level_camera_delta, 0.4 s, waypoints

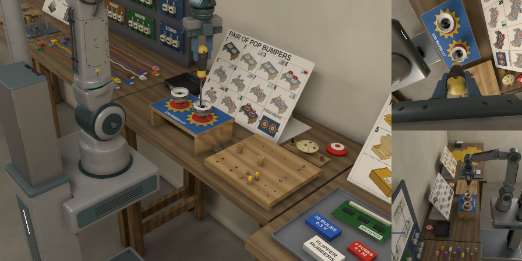R 26 541 1300, 0 100 -4, 93 1 38, 31. Base. Camera 821, 1 53 85, 100 -1 0

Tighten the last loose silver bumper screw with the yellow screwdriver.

R496502498499407500491 B500500500
